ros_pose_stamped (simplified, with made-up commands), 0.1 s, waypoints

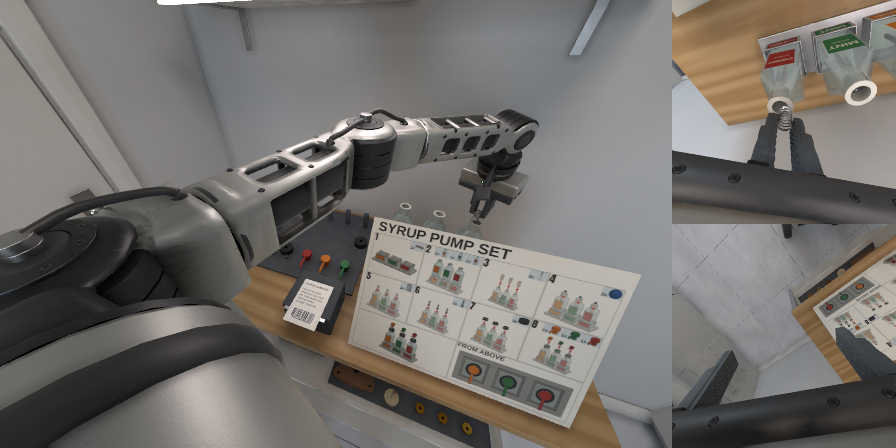R 371 -284 432, 0 0 -100, 0 100 0, 110. L 669 120 220, 29 -3 -96, 12 99 0, 15. Base. Head 44 40. Camera 101 59 547, 55 54 -64, 70 -71 0
right_pose: {position: {x: 0.3708, y: -0.2843, z: 0.4321}, orientation: {x: 0.001, y: 1.000, z: 0.000, w: 0.000}}
right_gripper: {position: 0.1100}
left_pose: {position: {x: 0.6693, y: 0.1200, z: 0.2199}, orientation: {x: 0.060, y: 0.987, z: -0.007, w: 0.148}}
left_gripper: {position: 0.0154}
base: {forward: 0.0000, left: 0.0000, turn_left: 0.000}
head: {pan: 0.776, tilt: 0.690}

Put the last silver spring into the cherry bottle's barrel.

right_pose: {position: {x: 0.3708, y: -0.2829, z: 0.4318}, orientation: {x: 0.001, y: 1.000, z: 0.000, w: 0.000}}
left_pose: {position: {x: 0.6726, y: 0.1143, z: 0.2188}, orientation: {x: 0.061, y: 0.987, z: -0.009, w: 0.150}}
left_gripper: {position: 0.0098}
head: {pan: 0.773, tilt: 0.690}
